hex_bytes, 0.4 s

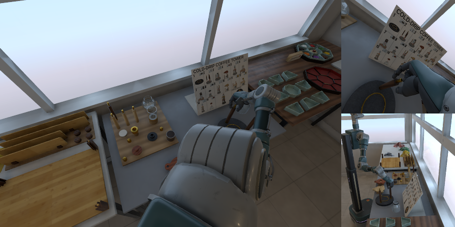R 348 638 520, 0 100 -2, -25 2 97, 6, tips 2 31 125, 29 60 126, 7 45 70, -10 41 62, -22 41 55. Base. Head -61 53. Camera 804, 0 80 60, 100 0 0

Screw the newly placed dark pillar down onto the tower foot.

804803800800800800FFF8BC87F7F47A77657C6800800800800800800800800800800800800800800
